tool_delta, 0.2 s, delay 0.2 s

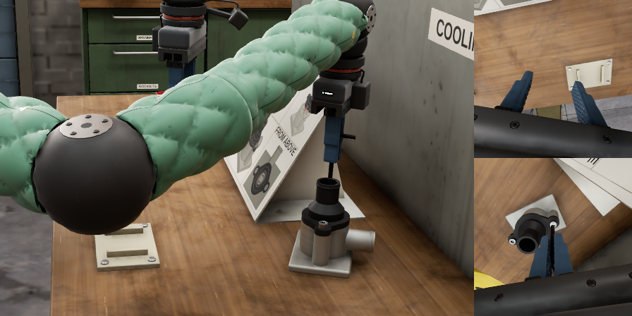R 158 392 1108, 0 100 0, 38 0 92, 6. L -75 340 1186, 0 100 0, -20 0 -98, 56. Base. Camera 543, 1 34 94, 100 -4 0

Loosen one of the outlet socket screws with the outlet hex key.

R500501512500500500494 L500500500
